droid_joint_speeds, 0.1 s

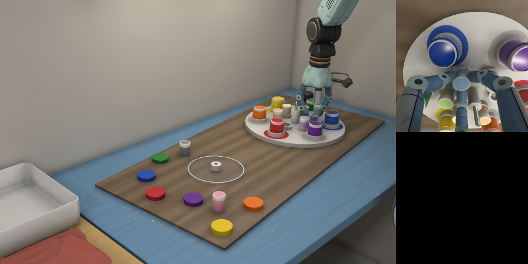R joints 26 27 111 8 34 -97, 392 -207 59, 1 0 -100, 45 90 1, 23, tips 0 -21 146, 17 9 146, -17 9 146. Torso joints 230. Base. Camera -228 1122 628, 57 -71 -41, -78 -63 1

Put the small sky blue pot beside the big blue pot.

[0.00, 0.00, 0.00, 0.00, 0.00, 0.00, 0.81, 0.000, -0.023, 0.002, 0.023, 0.010, 0.001, -0.013, 0.010, 0.002, 0.000, 0.000, 0.000, 0.00]
